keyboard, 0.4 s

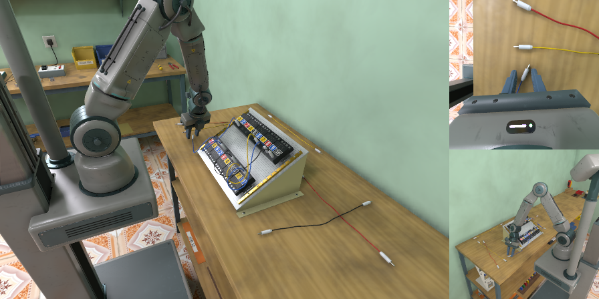R -128 543 945, -21 93 31, 83 0 56, 30. Base. Camera 564, 1 55 84, 100 -1 0

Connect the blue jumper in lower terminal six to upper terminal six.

> d1 f5
